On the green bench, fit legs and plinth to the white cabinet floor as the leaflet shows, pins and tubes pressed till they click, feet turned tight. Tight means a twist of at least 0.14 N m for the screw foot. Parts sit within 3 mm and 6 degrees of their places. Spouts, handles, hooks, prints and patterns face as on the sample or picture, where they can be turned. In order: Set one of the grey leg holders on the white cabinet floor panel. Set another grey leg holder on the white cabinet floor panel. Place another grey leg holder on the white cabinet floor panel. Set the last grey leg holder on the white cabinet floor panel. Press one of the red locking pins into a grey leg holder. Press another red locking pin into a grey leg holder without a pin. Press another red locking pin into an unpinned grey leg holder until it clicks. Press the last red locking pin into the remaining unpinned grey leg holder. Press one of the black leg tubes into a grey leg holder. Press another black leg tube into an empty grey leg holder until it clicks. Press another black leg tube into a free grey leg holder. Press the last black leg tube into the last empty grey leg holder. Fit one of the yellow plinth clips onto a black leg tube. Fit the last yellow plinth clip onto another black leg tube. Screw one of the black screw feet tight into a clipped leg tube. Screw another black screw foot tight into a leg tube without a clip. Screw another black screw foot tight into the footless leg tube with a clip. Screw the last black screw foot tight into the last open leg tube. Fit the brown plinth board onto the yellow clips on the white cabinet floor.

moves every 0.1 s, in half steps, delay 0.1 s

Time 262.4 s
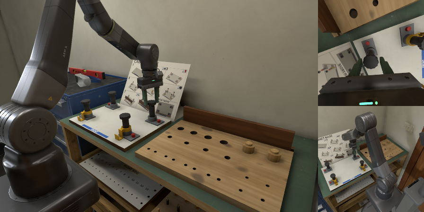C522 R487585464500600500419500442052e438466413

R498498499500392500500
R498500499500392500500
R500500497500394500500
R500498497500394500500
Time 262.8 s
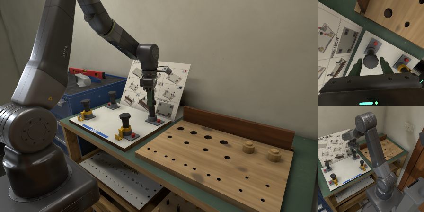C522 R487585464500600500487500401052e438466413

R500498497500392500500
R498498499500392500500
R498498499500392500500
R498498499500392500500
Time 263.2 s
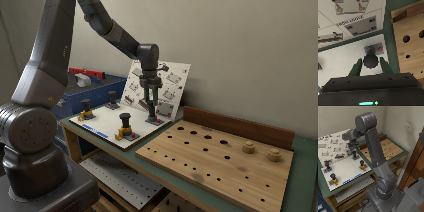C522 R487585464500600500571500429052e438466413

R500500497500394500500
R500500497501394498500
R500498500501392498500
R498498499500392500500
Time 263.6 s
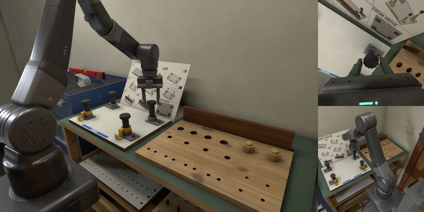C522 R487585464500600500600500503052e438466413

R498500499500394500500
R500498497500394500500
R500498497500392500500
R498498499501392498500
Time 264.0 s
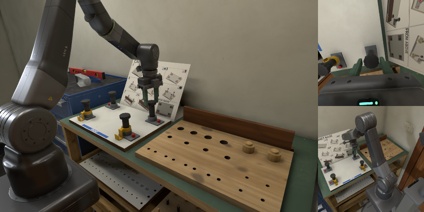C522 R487585464499600500573500568052e438467413

R498500499501394498500
R498498499500394500500
R501498498500392500500
R501498498500392500500
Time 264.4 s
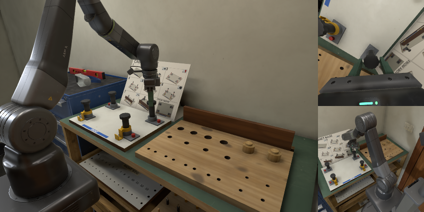C522 R487585464500600500501500600052e438466413

R500500497500392500500
R498500499500418500500
R498498499501462498500
R498498499501490498500
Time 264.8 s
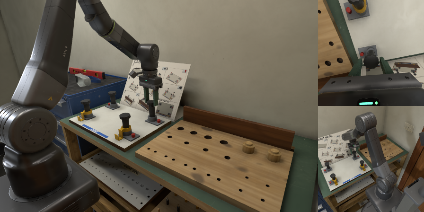C522 R487585464500600500432500574052e438467414

hold
R500500497500500500489
hold
R498498499
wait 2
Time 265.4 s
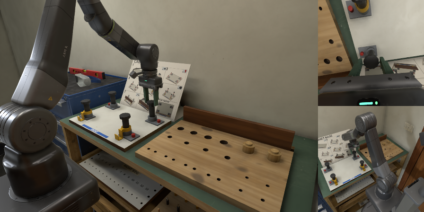C522 R487585464500600500429500570052e438466413

hold
R500498497500526500500
R500498497500568500500
R500498497500598500500
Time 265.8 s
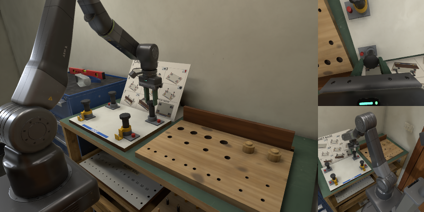C522 R487585464500600500431500572044e437466413

R500500497500606500500
R500500497500606500500
R500500497500608500500
R500500497500608500500
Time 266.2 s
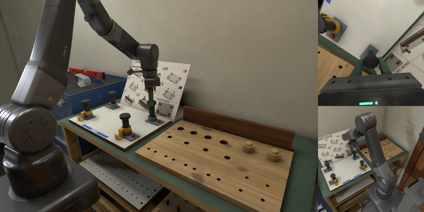C522 R487585464500600500506500600044e438466413

R500500497500608500500
R500500497500608500500
R500500497500608500500
R500500497500606500500
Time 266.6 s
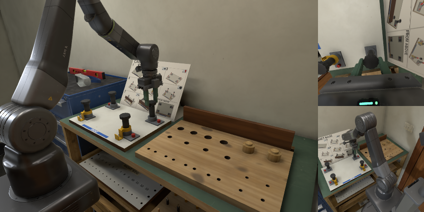C522 R487585464500600500577500564044e438466413

R500500497500606500500
R500500497500608500500
R500500497500608500500
R500500497500608500500
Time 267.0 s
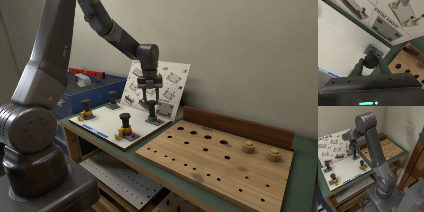C522 R487585464500600500599500487044e438467413

R500500497500608500500
R500500497500606500500
R500500497500606500500
R498500496500608500500
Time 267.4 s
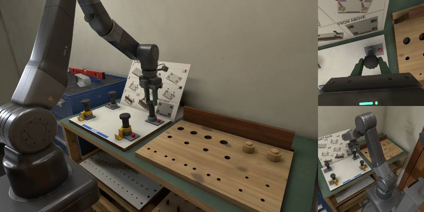C522 R488585464500600500559500419044e438467413

R497500498500608500500
R498500499499608502500
R498500499499608502500
R497498498500606500500
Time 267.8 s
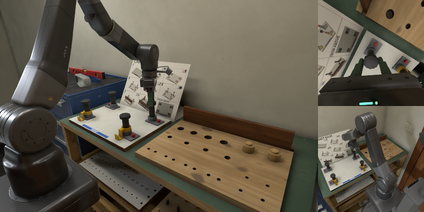C522 R488585464500600500481500402044e438467414

R497498498500606500500
R498498499500608500500
R498498499500608500500
R498498499500606500500
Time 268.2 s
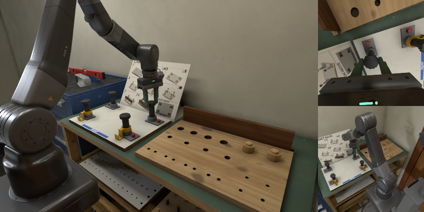C522 R487585464500600500415500447044e438467414

R498498499500608500500
R500498497500584500500
R500498497500540500500
hold
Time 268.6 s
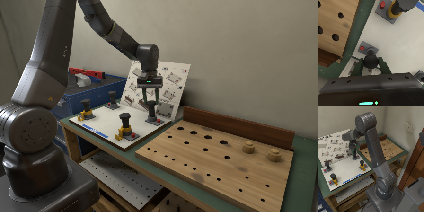C522 R487585464500600500402500519044e438467414

R498498499
hold
hold
R498498499500500500508
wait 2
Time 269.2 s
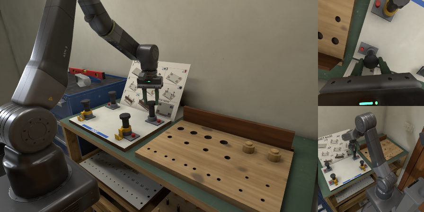C522 R487585464500600500403500523044e438467414

hold
R501500498500492500500
R501500498500454500500
R500498497500414500500
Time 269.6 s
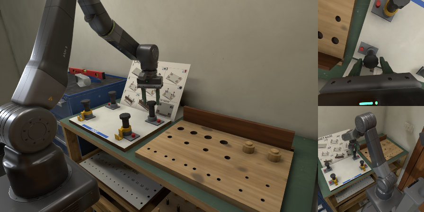C522 R487585464500600500402500520052e438467414

R498498499500396500500
R498498499500394500500
R498500499500394500500
R500498497500392500500
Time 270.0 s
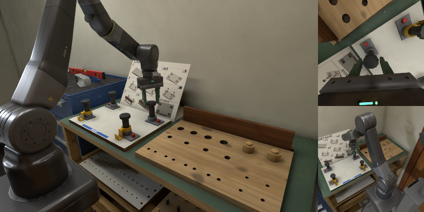C522 R487585464500600500413500451052e438467414

R500498497500392500500
R500498497500392500500
R498500499500392500500
R498500499500394500500
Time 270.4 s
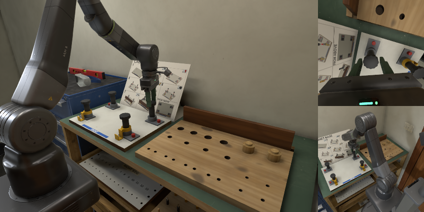C522 R487585464500600500467500406052e438467414

R498498499500394500500
R500498497500392500500
R500498497500392500500
R498498499500394500500
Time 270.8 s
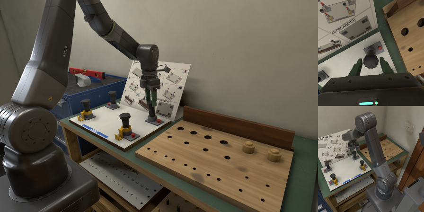C522 R487585464500600500555500417052e438467414

R498498499500394500500
R498500499500392500500
R500500497500392500500
R500498497500394500500
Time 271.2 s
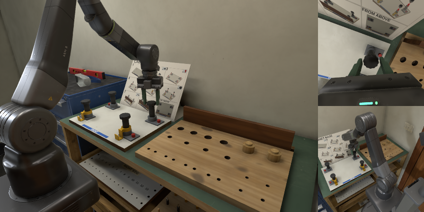C522 R487585464500600500599500483052e438467414

R500498497500394500500
R500498500501392498500
R500498500501392498500
R498498499500392500500
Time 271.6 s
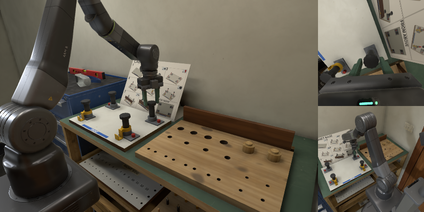C522 R487585464500600500580500560052e438467414

R500500497500394500500
R500500497500394500500
R498498499500392500500
R498498499501392498500
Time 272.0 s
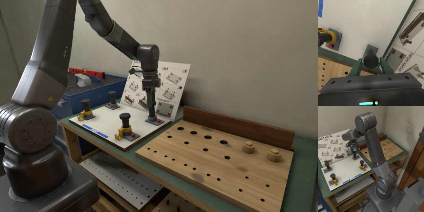C522 R488585464500600500511500599052e438467414

R498498499501394498500
R500498497500400500500
R500500497500438500500
R498500499500478500500
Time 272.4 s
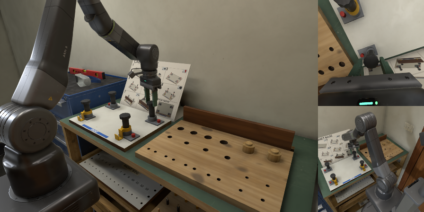C522 R487585464500600500436500577052e438467414

R498498499
R498498499500502500489
hold
hold
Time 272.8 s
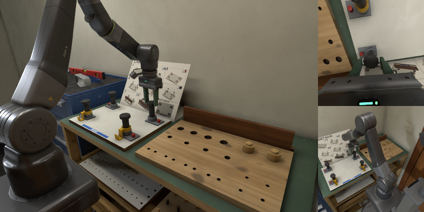C522 R487585464500600500429500571052e438467414

hold
hold
hold
R500498497500506500500
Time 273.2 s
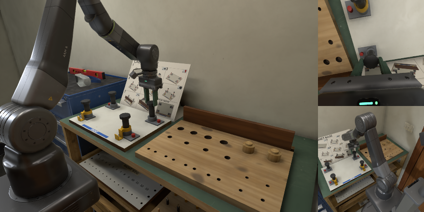C522 R487585464500600500430500571044e438467414

R500498497500544500500
R500500497500586500500
R500500497500604500500
R500500497500608500500
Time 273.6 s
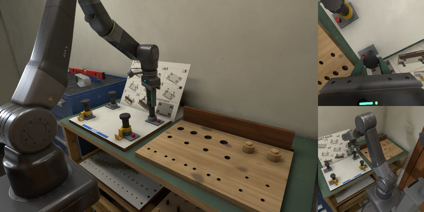C522 R487585464500600500466500594044e438467414

R498500499500608500500
R498500499500608500500
R500500497500606500500
R500500497500606500500
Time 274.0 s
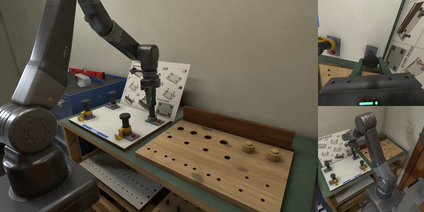C522 R487585464500600500536500593044e438467414

R500500497500608500500
R500500497500608500500
R500500497500608500500
R500500497499608502500
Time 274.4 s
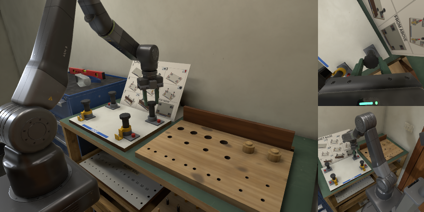C522 R487585464500600500596500528044e438467414

R500500497499606502500
R498500499500606500500
R498500499500608500500
R498500499500608500500
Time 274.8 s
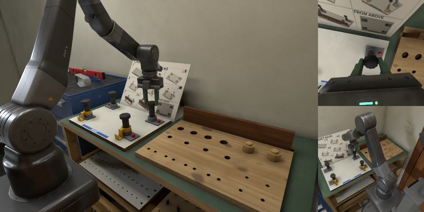C522 R487586464500600500586500449044e438467414

R500500497500608500500
R500500497500608500500
R498500499500608500500
R498500499500606500500
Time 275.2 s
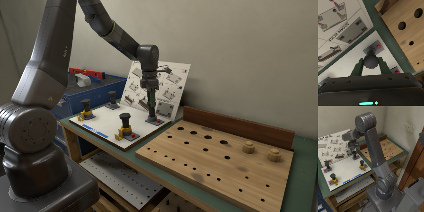C522 R487586464500600500521500402044e438467414

R498500499500606500500
R498500499500608500500
R498500499500608500500
R500500497500608500500
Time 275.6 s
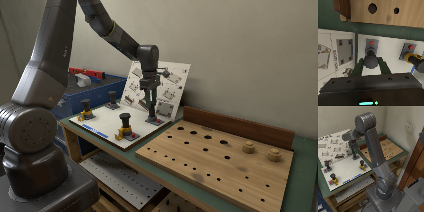C522 R487586464500600500452500412044e438467414

R500500497500608500500
R498500499500606500500
R498500499501606498500
R498500499501600498500
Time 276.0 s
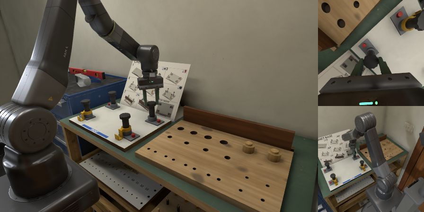C522 R487586464500600500403500475044e438467414

R500498497500562500500
R500498497500522500500
hold
hold
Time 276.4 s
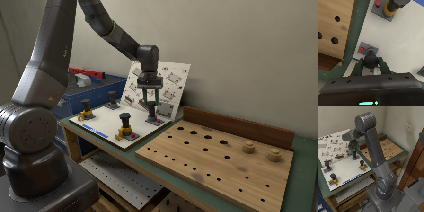C522 R487586464500600500403500523044e438467414

R498498499500500500508
hold
hold
hold
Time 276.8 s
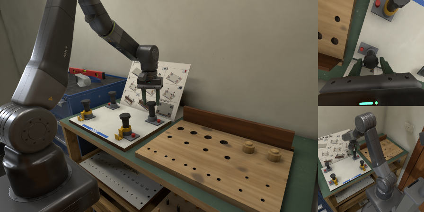C522 R487586464500600500403500523052e438467414

R500500497500492500500
R500500497500454500500
R500498500500414500500
R500498500500396500500
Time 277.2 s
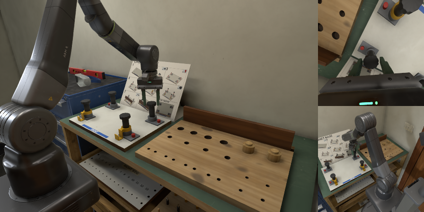C522 R487586464500600500400500499052e438467414

R498500499500392500500
R500500497500392500500
R500498497500394500500
R500498497500394500500
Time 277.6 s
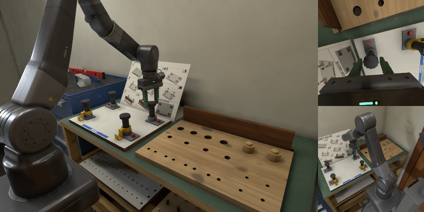C522 R487586464500600500432500426052e438467414

R498498499500392500500
R498498499500392500500
R498498499500394500500
R500500497500394500500
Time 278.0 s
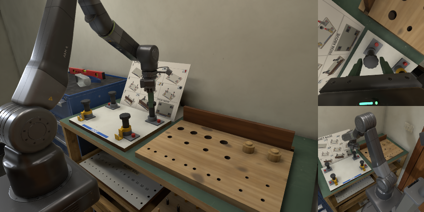C522 R487586464500600500507500400052e438467414

R500500497500392500500
R498498499500392500500
R498498499500394500500
R498498499500394500500
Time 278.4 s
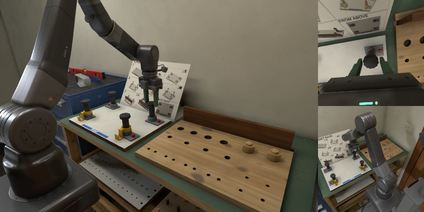C522 R487586464500600500578500437052e438467414

R500500497500392500500
R500500497500392500500
R498498499500392500500
R498498499500392500500
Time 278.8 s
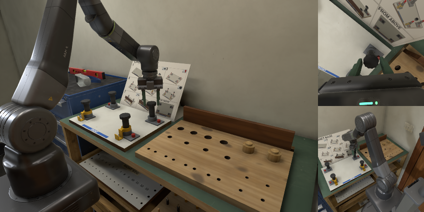C522 R487586464500600500600500503052e438467414

R498498499501394498500
R501498498501394498500
R500498497500392500500
R500500497500392500500
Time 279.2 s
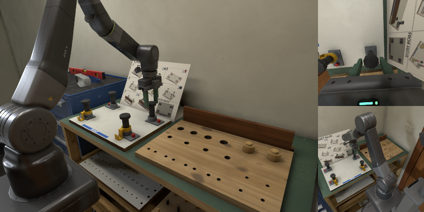C522 R487586464500600500566500575052e438467414

R498500499500394500500
R498498499500394500500
R498498499500392500500
R500498497501392498500
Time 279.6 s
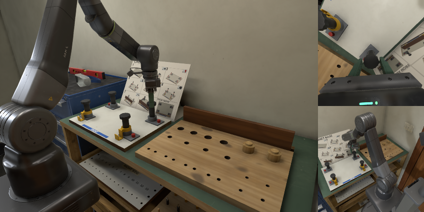C522 R487586464500600500480500598052e438467414

R500498497501400498500
R498498499500438500500
hold
hold
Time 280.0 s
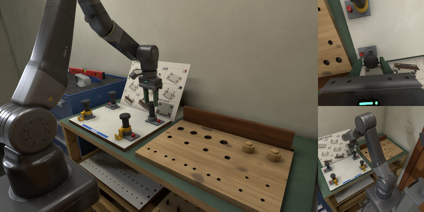C522 R487586464500600500429500571052e438467414

R500498497500500500489
hold
hold
R500500500
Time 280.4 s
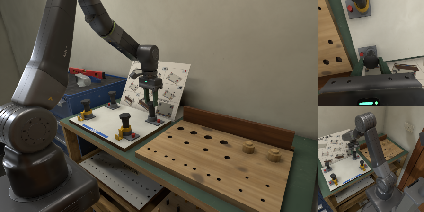C522 R487586464500600500429500570044e438467414

R500500500500508500500
R498500499500546500500
R500500497500588500500
R500500497500606500500
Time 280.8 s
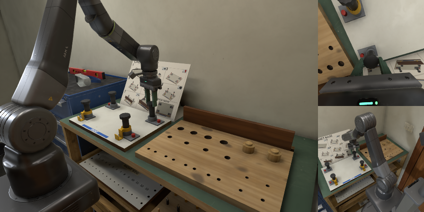C522 R487586464500600500440500580044e438467414

R500500497500608500500
R500500497501610498500
R500500497500610500500
R500500497500610500500
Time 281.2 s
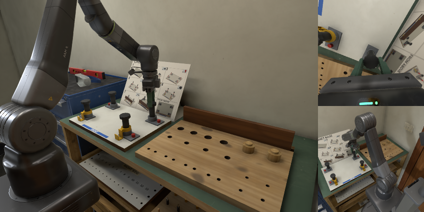C522 R487586464500600500518500598044e438467414

R500500497500610500500
R500500497500608500500
R500500497500608500500
R500500497500610500500
